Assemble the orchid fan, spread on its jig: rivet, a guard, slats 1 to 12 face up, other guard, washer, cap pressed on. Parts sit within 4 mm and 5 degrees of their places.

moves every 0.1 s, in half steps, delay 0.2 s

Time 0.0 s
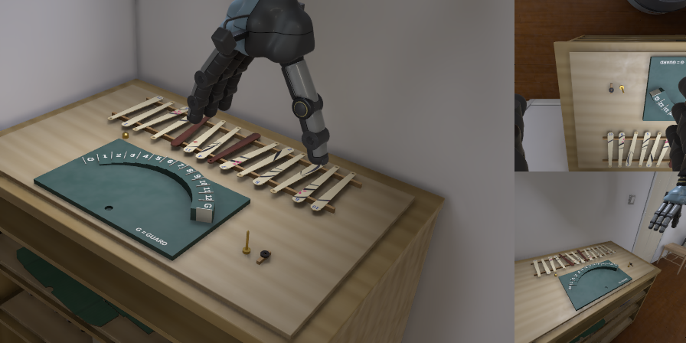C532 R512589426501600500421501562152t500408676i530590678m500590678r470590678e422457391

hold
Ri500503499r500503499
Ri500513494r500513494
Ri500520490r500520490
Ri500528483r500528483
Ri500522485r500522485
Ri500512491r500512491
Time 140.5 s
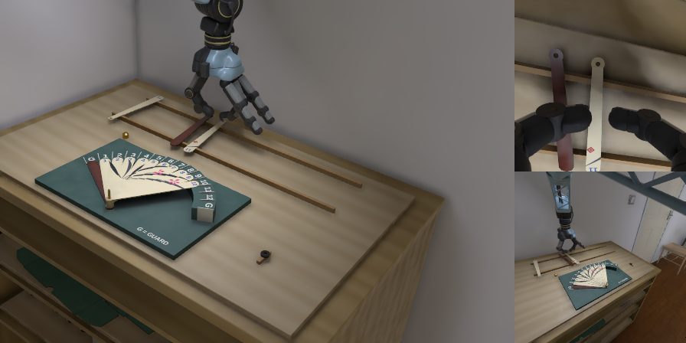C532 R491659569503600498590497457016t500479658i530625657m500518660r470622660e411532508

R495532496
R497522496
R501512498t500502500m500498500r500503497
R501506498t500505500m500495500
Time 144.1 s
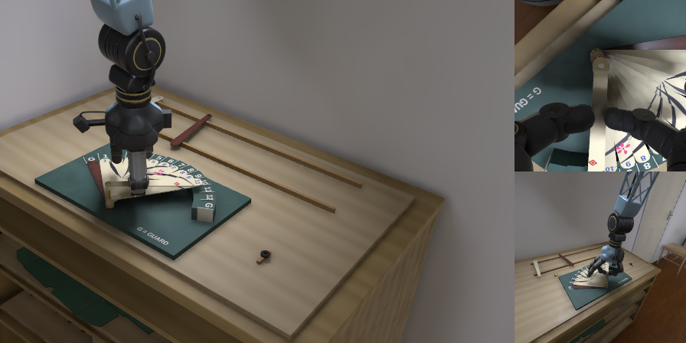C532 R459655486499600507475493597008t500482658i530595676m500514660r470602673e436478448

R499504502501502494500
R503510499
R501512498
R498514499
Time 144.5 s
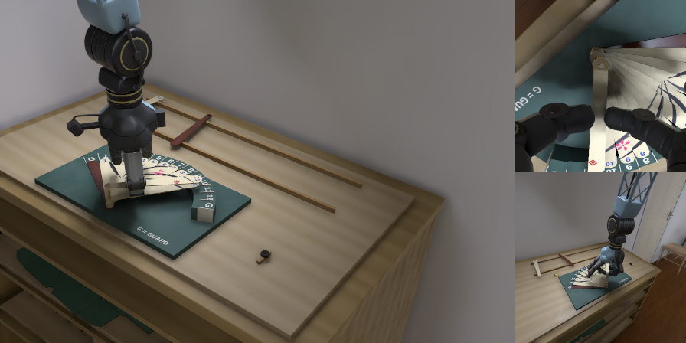C532 R459655486506599509476493597008t500482658i530595676m500514660r470602673e431477452

R500516500
R500518500
R500518500
R500514500
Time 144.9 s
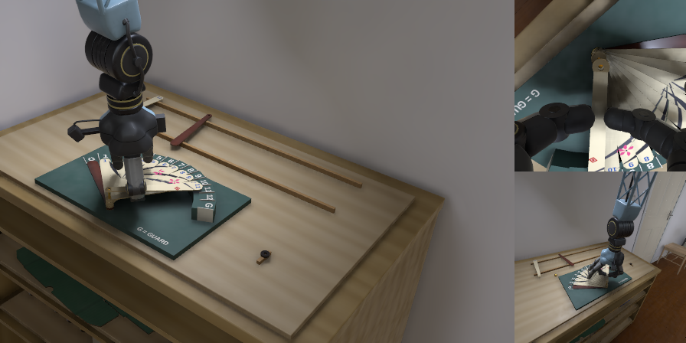C532 R459658486506599509476493597008t500482658i530595676m500514660r470602673e432479454

R500508500
R500504500
hold
Rt500507496i500499500m500491496r500499500
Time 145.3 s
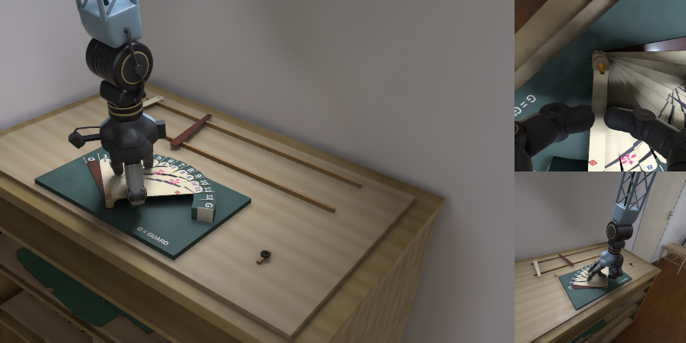C532 R459661486506599509476493597008t500482658i530595676m500514660r470602673e434482456

hold
Rr500498501
Rr500497501
Rt500503498m500495498r500498501
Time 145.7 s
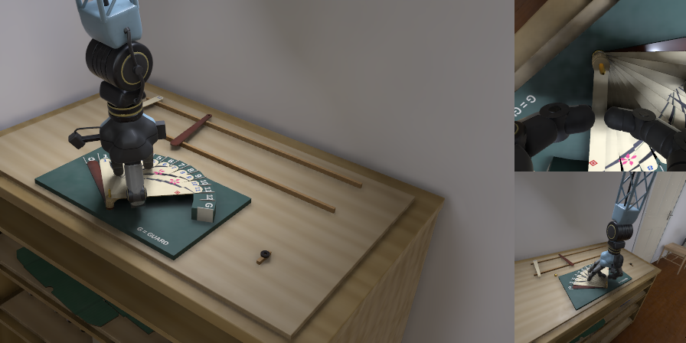C532 R459661486506599509476493597008t500483658i530594676m500514660r470601674e434482456

Rt500499500m500499500r500501499
Rm500501500
Rt500499500r500502499
Rt500498500m500502500
Rm500503500
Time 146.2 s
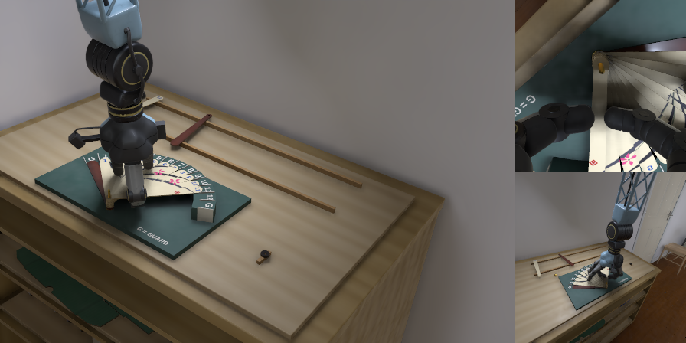C532 R459661486506599509476493597009t500482658i530594676m500514660r470600674e434482456

Rt500497500m500505500
hold
Rm500502500
hold
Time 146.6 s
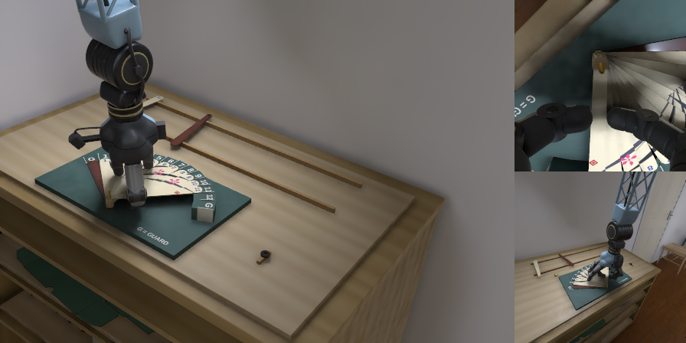C532 R459661486506599509476493597014t500480658i530594676m500518660r470601673e434482456

R500498500t500501500m500499500
R500492500
R498484504500498500500i500509496m500500501r500507496
R496478509500496500500i500516491m500501500r500515491
R493472525499490502500i500517491m500500499r500516489
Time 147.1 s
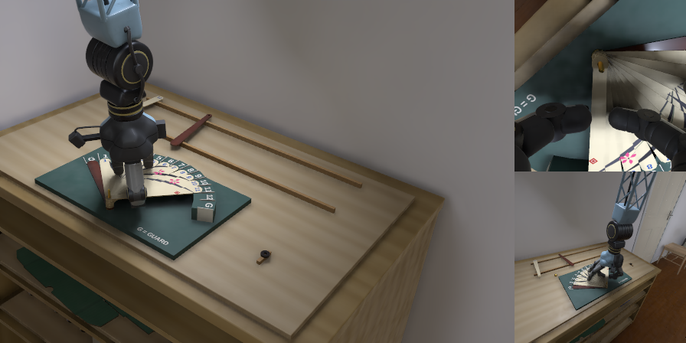C532 R459660486506599509476493597015t500480658i530594676m500518660r470601673e434481455

R490470550499484502500i500516490m500500499r500513490
R484474576497480501500i500513491r500505496
R476482597497480501500i500511491r500505496
R472490611499478502500i500508493r500506495
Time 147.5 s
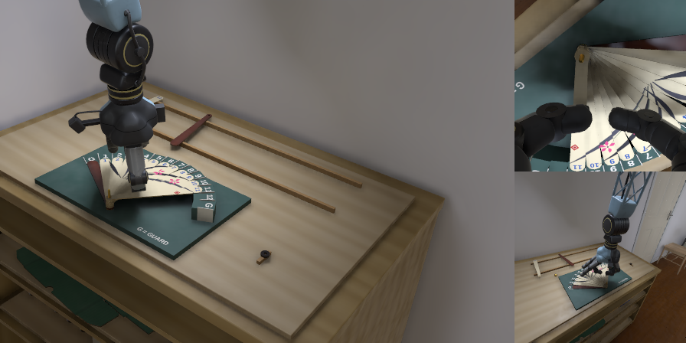C532 R457655492505600509468493595015t500480658i530615665m500518660r470615665e430478454

R473496613498478504500r500505496e478520552
R473500613498478504500r500505496e479526554
R472500615499480502500r500505496e480528552
R471500613499480502500r500503497e486532549
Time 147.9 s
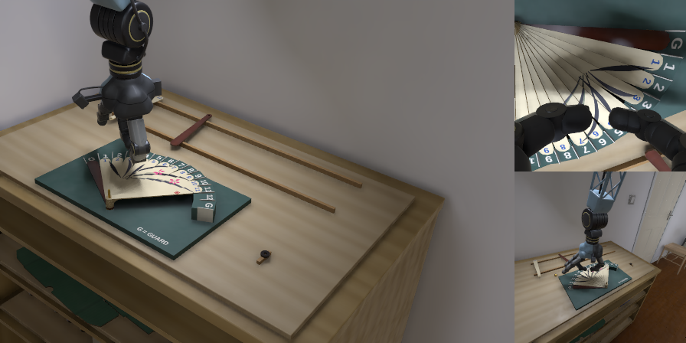C532 R452653514502600507454494589015t500480658i530624657m500518660r470621661e425480463

R473500613499478502500e486534549
R470502614497478501500e488538549
R471502617498478499500
R473500613500478500500
